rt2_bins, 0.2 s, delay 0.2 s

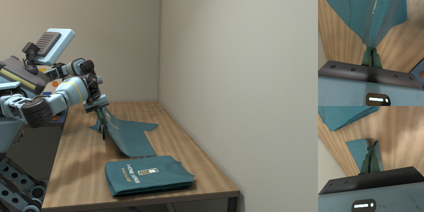R 497 -311 991, 34 0 -94, -94 -1 -34, 4. L 498 309 992, 35 0 -94, -94 -1 -35, 5. Base. Camera 435 -1766 1425, 22 95 -24, 98 -22 3

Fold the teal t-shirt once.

0 128 128 138 127 122 128 249 127 128 139 127 122 128 255 128 128 128
